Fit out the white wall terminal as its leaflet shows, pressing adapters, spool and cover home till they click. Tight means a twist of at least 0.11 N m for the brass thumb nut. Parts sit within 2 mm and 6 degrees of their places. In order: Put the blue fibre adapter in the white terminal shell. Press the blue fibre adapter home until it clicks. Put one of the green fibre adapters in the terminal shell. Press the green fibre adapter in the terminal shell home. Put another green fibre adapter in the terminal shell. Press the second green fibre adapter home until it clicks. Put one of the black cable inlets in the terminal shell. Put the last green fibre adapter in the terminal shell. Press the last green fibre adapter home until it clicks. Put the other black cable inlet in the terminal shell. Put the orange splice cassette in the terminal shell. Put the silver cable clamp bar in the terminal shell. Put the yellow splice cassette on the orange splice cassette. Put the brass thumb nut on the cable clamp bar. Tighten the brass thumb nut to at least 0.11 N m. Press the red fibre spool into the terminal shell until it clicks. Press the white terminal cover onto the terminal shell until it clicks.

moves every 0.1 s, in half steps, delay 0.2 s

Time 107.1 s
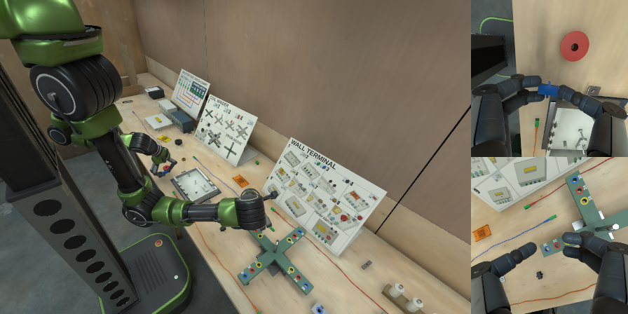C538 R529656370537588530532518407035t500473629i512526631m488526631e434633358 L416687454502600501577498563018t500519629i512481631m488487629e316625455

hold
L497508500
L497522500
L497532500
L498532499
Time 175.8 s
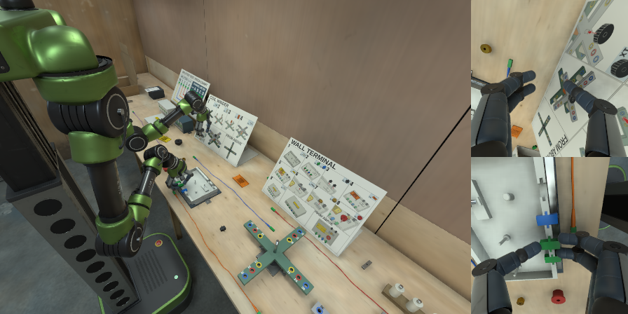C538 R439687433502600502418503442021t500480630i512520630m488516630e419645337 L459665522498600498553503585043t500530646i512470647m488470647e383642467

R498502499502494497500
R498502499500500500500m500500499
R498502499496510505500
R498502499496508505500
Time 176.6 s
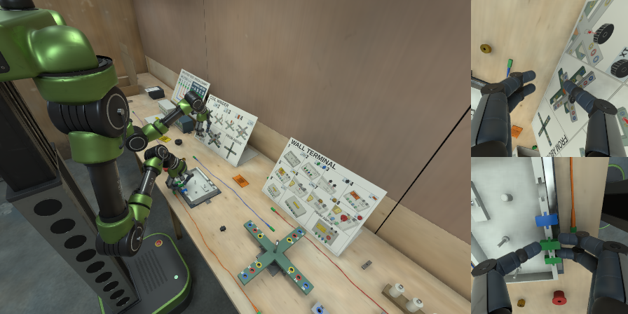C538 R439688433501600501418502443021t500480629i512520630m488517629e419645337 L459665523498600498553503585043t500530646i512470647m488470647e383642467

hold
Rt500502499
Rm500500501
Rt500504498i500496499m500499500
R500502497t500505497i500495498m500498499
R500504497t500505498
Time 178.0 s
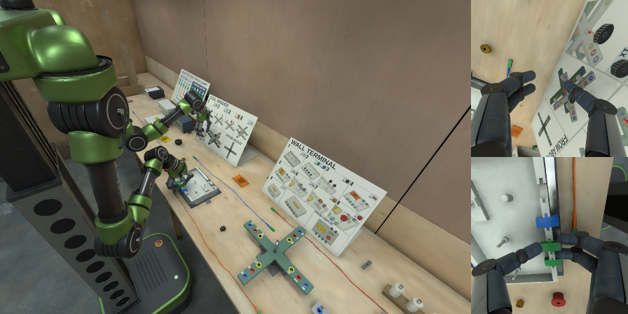C538 R440689433502600502419503442018t500482628i512519629m488514628e419645336 L459665523498600498553503585043t500530646i512470647m488470647e383642467

R498504496
R500498497
R498496499
hold
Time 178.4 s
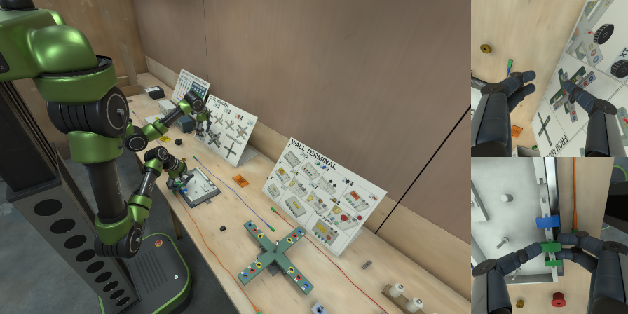C538 R440689433502600502419503442018t500482628i512519629m488514628e419645336 L459665523498600498553503585043t500530646i512470647m488470647e383642467

hold
hold
R498500499
R497500500t500504499i500494498
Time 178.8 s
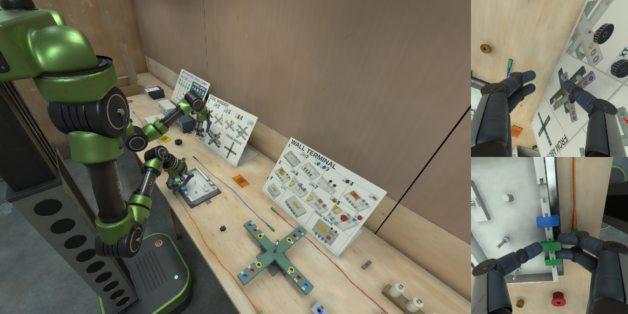C538 R440688433502600502419503442018t500482628i512520630m488514629e419645337 L459665522498600498553503585043t500530646i512470647m488470647e383642467

Rm500500501
Rt500503499i500495498
hold
hold
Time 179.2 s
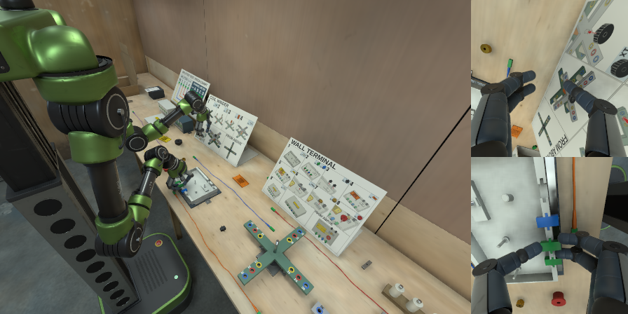C538 R440688433502600502419503442018t500481629i512520630m488514629e419645337 L459665522498600498553503585043t500530646i512470647m488470647e383642467

R498500499t500503499m500501500
R498498499
R500496497t500502499
hold
R498496499t500501500i500496499m500502501
hold
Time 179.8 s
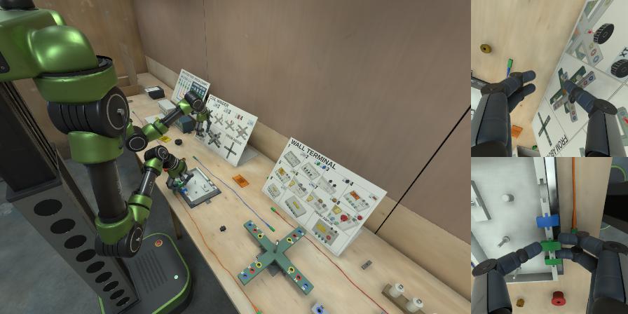C538 R440688433502600502419503442019t500481629i512520630m488515629e419645337 L459665522498600498553503585043t500530646i512470647m488470647e383642467

Ri500496498
hold
hold
R498496499
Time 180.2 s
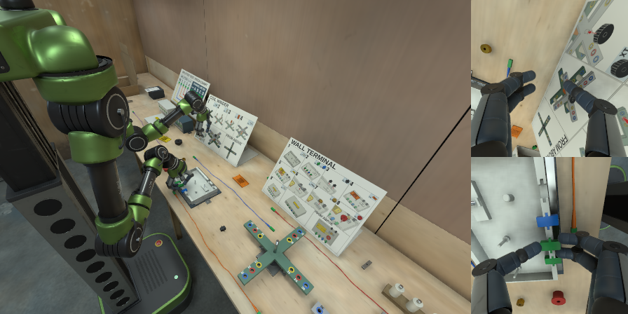C538 R440688433502600502419503442020t500480629i512520630m488515630e419645337 L459665522498600498553503585043t500530646i512470647m488470647e383642467

R500492497
R500486497
R500478497
R498466499
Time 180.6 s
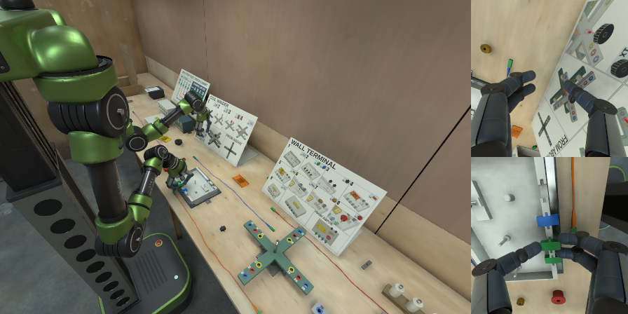C538 R440687433502600502419503442020t500480629i512520630m488516630e419645337 L459665522498600498553503585043t500530646i512470647m488470647e383642467

R498458499
R498466499
R498480499
hold
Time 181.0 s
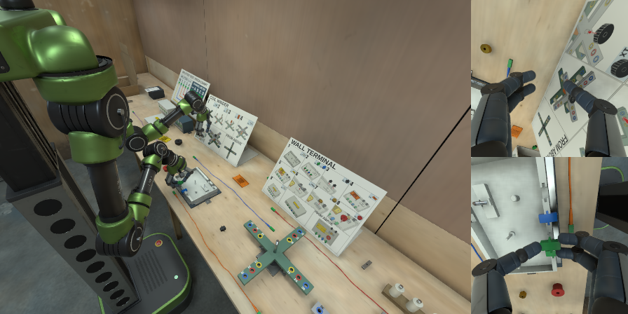C538 R440681433502600502419503442020t500480629i512520630m488516630e419645338 L459665522498600498553503585043t500530646i512470647m488470647e383642467

hold
hold
R518484489500504500500
R542470474499510502500
R575468454499516502500
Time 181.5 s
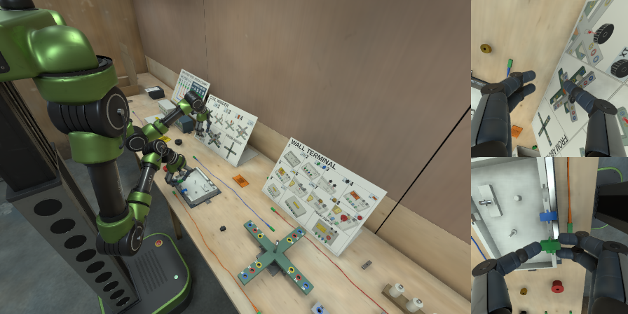C538 R440680433502600502419503442020t500480629i512520630m488516630e419645338 L459665522498600498553503585043t500530646i512470647m488470647e383642467

R599476439499522502500
R616486430500524500500
R621494426498526499500i500497499m500500499
R624500423500526497500t500503499
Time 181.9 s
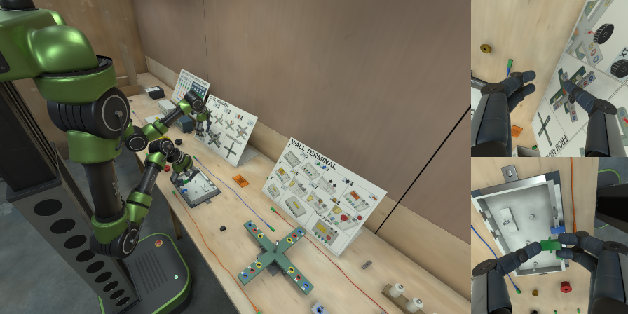C538 R452675426501600501413501450020t500480629i512520630m488516630e412645337 L459665522498600498553503585043t500530646i512470647m488470647e383642467

R622508425500526497500i500496499
R617530428500526497500
R605552434500524497500
R583562447500518497500
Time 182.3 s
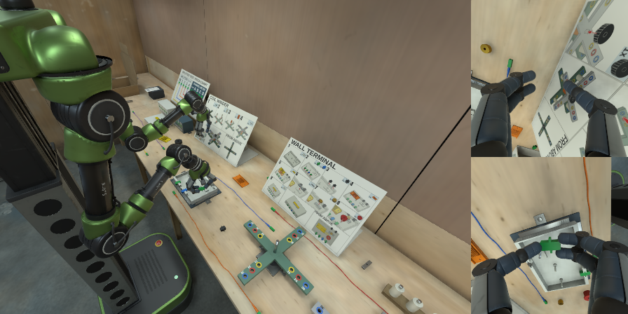C538 R470675415501600501408501461020t500481629i512520630m488515629e406645340 L459665522498600498553503585043t500530646i512470647m488470647e383642467

R558558464500512497500
R531538479
R513520490
Rm500501501
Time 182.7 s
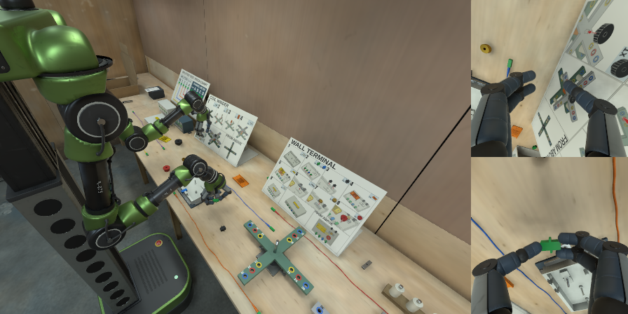C538 R486685406501600501404501473020t500481629i512520630m488516629e403645347 L460665522498600498553503585043t500530646i512470647m488470647e383642467

R500502497500500497500t500502499i500496499
R498500499
hold
hold
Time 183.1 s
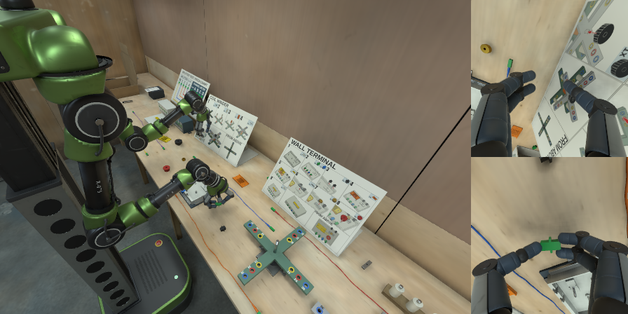C538 R487687405502600501404502473020t500481629i512520630m488516630e402645347 L459665522498600498553503585043t500530646i512470647m488470647e383642467

R500516500
R500532500
R500538500
R498534499
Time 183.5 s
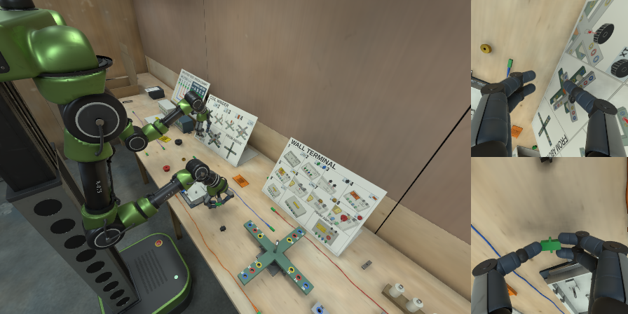C538 R487687405503600501404503473020t500481629i512520631m488516630e402645347 L459665522498600498553503585043t500530646i512470647m488470647e383642467

R498524499
R498514499t500501500i500497499
Ri500499500
R498504499t500499500i500501500m500501500
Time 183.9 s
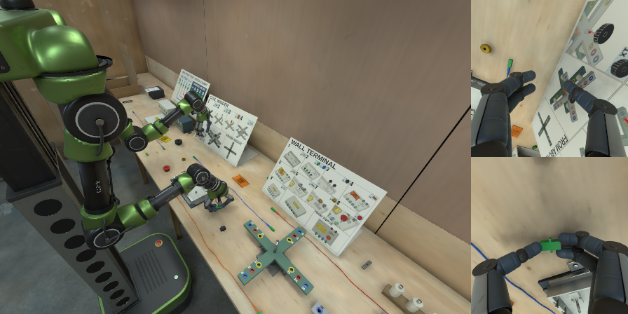C538 R487693405502600501404503473020t500481629i512520631m488516630e402645346 L459665522498600498553503585043t500530646i512470647m488470647e383642467

Rt500497500i500502500m500502500
Rt500496500i500503500m500504500
R498502499t500494500i500505500m500505500
Rt500492501i500507501m500508501
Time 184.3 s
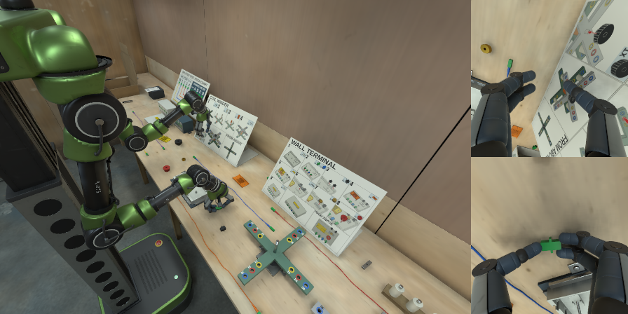C538 R487694405503600501404503473021t500480629i512521630m488516630e402645346 L459665522498600498553503585043t500530646i512470647m488470647e383642467

Rt500492502i500508501
Ri500507501m500506501
Rt500495501
R498502499m500504501
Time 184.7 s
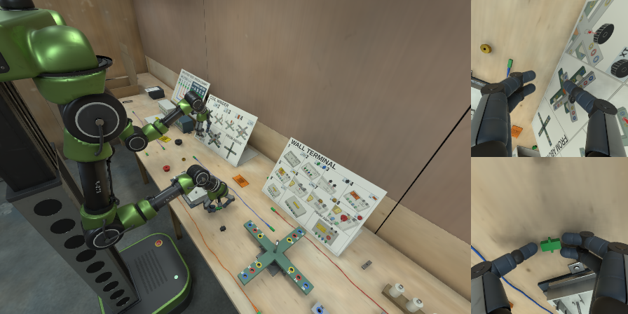C538 R487694405503600501404503473033t500474629i512526630m488523630e402645346 L459665522498600498553503585043t500530646i512470647m488470647e383642467

R498494499t500499501i500499501m500502501
R498482499t500502500i500499500m500499500
R498454499t500505498i500497499m500497499
R498430499i500498499
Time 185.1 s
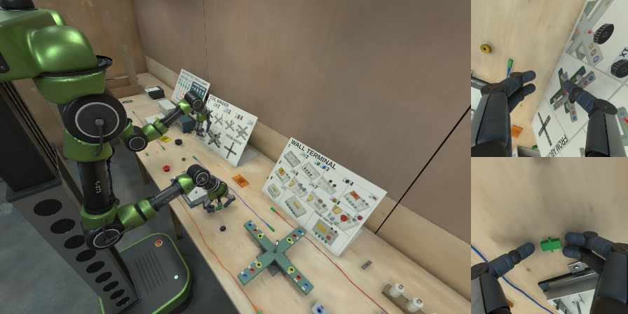C538 R487694405503600501404503473040t500470630i512529630m488526631e402645346 L459665522498600498553503585043t500530646i512470647m488470647e383642467

R497438500t500500501i500498500m500501500
R497462500i500499501
Rt500499501
hold
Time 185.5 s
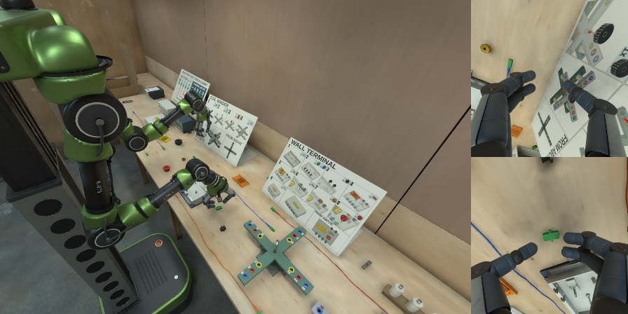C538 R487684405503600501404503473035t500474629i512527630m488525630e403645347 L459665522498600498553503585043t500530646i512470647m488470647e383642467

hold
hold
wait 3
R498512496500492500500
R498524496500482500500
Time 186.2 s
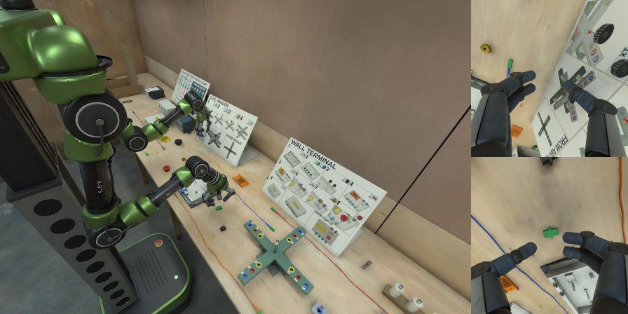C538 R487683405503600501404503473036t500473629i512526631m488526630e403645347 L459665522498600498553503585043t500530646i512470647m488470647e383642467

R498534496499476502500
R497536498500478500500
R498536499
R498536499
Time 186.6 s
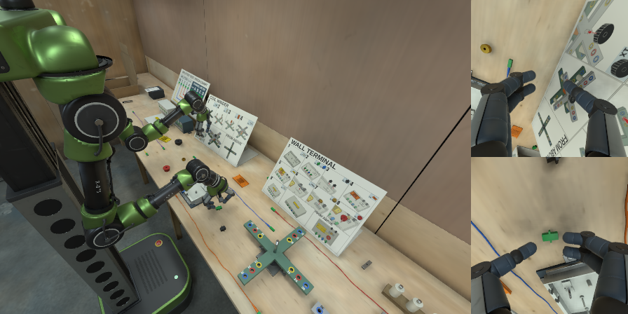C538 R487688405502600500407502463036t500473629i512526631m488526630e401645347 L459665522498600498553503585043t500530646i512470647m488470647e383642467

R498530499
R498522499500498500500
R498512499
hold
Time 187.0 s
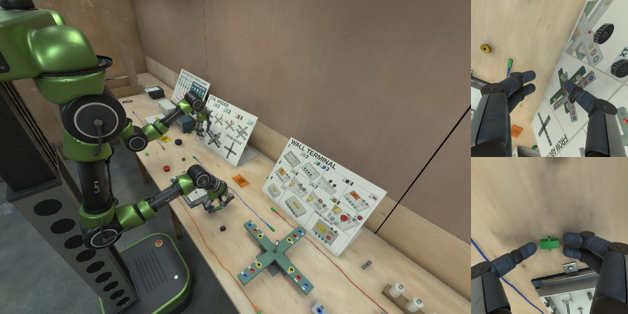C538 R487693405502600501408502460036t500473629i512526631m488526630e400645347 L459665522498600498553503585043t500530646i512470647m488470647e383642467

hold
Rt500504500i500496500m500496500
Ri500495500m500495500
Rt500504500i500495500
Rt500504500i500495500m500495500
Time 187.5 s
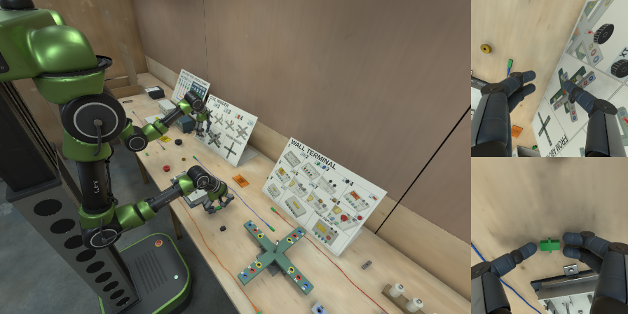C538 R487694405502600501409503460034t500474629i512526630m488525630e400645347 L459665522498600498553503585043t500530646i512470647m488470647e383642467

Rt500504500i500495500m500495500
Rt500504500
Rt500501500i500500499m500501500
Ri500500499m500500499
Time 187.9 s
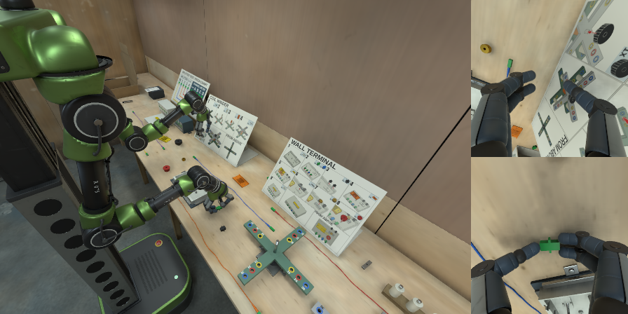C538 R487694405503600501409503460023t500479629i512519630m488519630e400645347 L459665522498600498553503585043t500530646i512470647m488470647e383642467

hold
R497496498t500502500i500498500m500498500
R497490498
R498482499
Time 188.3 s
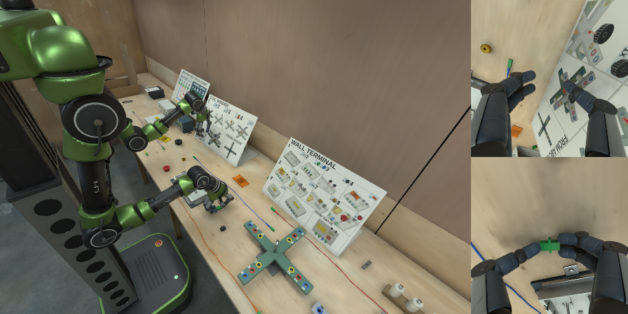C538 R487694405503600501409503460023t500479629i512519630m488519630e400645346 L459665522498600498553503585043t500530646i512470647m488470647e383642467

R498476499t500502499
R498466499m500498499
R498460499
R498454499t500502499i500498499
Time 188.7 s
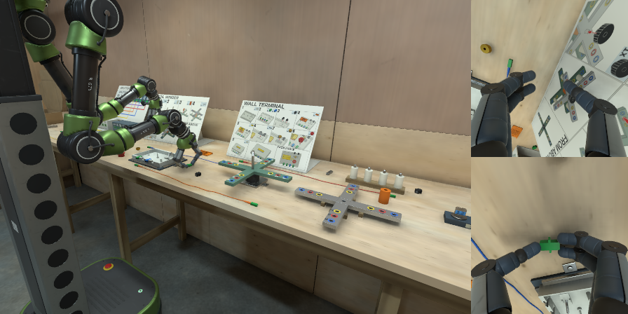C519 R449603521502600501425502433022t500479629i512519630m488519631e385556438 L387576624499600497524503597043t500530646i512470647m488470647e331553548

R500450500
R500450500
R499454498
R499468498
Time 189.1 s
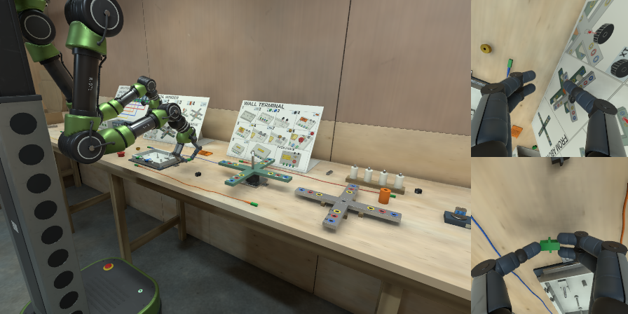C519 R450595521502600501425502434022t500480629i512519630m488519630e386556440 L387576624499600497524503597043t500530646i512470647m488470647e331553548

hold
hold
hold
hold
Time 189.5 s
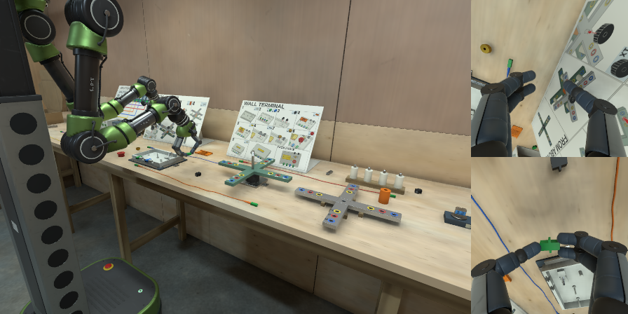C519 R450590521502600501425502433022t500480629i512519630m488519630e386557440 L387576624499600497524503597043t500530646i512470647m488470647e331553548

R475488506498498501500
R446478511498494501500
R411474519498490501500
R387480523500486500500
R370488527501482502500
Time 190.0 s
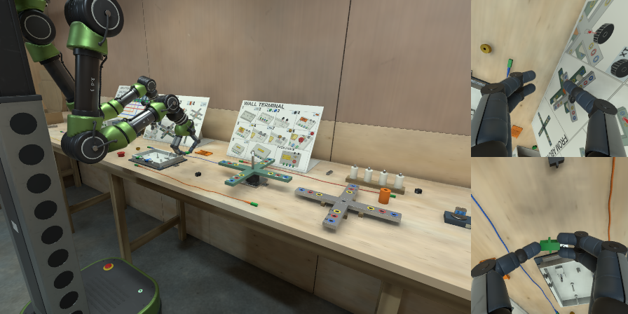C519 R445588522502600501427502432022t500480629i512519630m488519630e388556438 L387576624499600497524503597043t500530646i512470647m488470647e331553548

R364494529501482502500
R362498530500482503500
R362502530501482502500
R365516531501482502500
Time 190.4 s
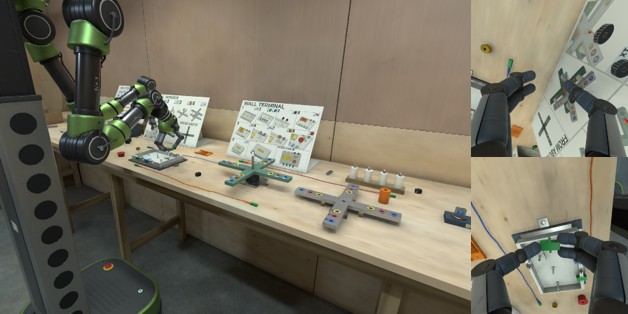C519 R427586526502600501432502426022t500480629i512519630m488519630e392555432 L387576624499600497524503597043t500530646i512470647m488470647e331553548

R372532526503482500500
R397542520503486500500
R426544513503490500500
R459532507
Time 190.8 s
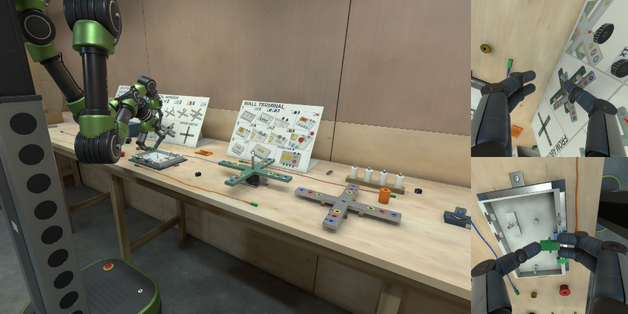C519 R405588531502600501440502420022t500480629i512519630m488519630e402556433 L387576624499600497524503597043t500530646i512470647m488470647e331553548

hold
hold
hold
R497500500
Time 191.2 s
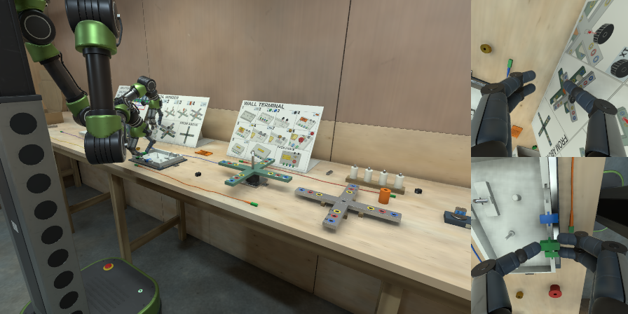C519 R396594532502600502444503417022t500480629i512519630m488519630e406556435 L387576624499600497524503597043t500530646i512470647m488470647e331553548

hold
R499504498t500503498m500498499
R501514502m500497499
R501520502498500501500
R501520502t500503499
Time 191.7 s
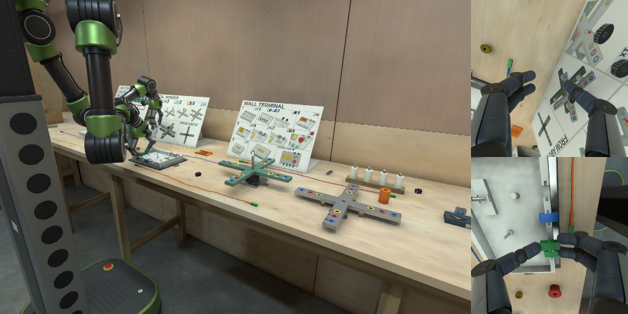C519 R395595533501600503444503417021t500480629i512519630m488519630e406556435 L387576624499600497524503597043t500530646i512470647m488470647e331553548

R500514500
R499510498
hold
hold
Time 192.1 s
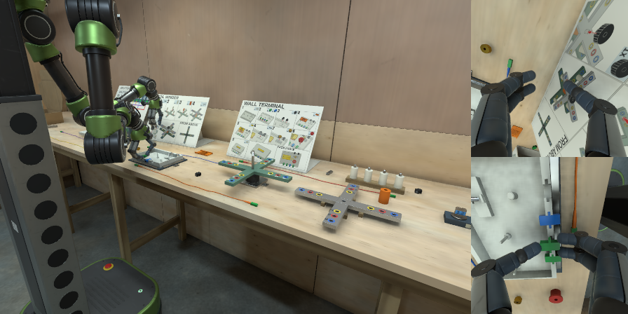C519 R396598533501600502444502417021t500480628i512519630m488519630e405556435 L387576624499600497524503597043t500530646i512470647m488470647e331553548

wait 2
R498498497
R498496494
hold
R498500497
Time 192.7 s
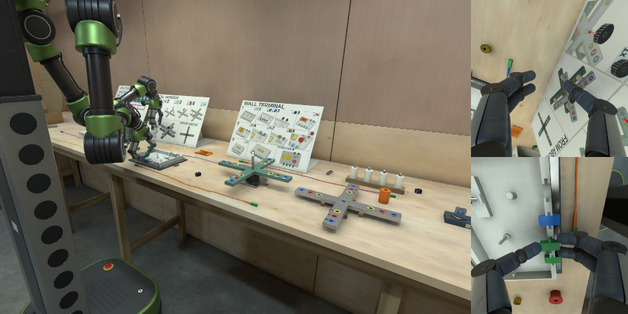C519 R396598533501600502444502417021t500480628i512519630m488518630e406556435 L387576624499600497524503597043t500530646i512470647m488470647e331553548

hold
R497504500
R498504501
R499504498502498499500
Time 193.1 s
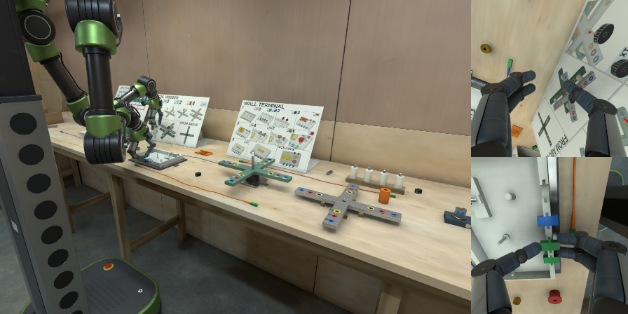C519 R395598532501600502444502417021t500480628i512519630m488518630e406556434 L387576624499600497524503597043t500530646i512470647m488470647e331553548

R499504498503496498500
R499502498503494498500
R499502498500502500500
R499500498495508503500
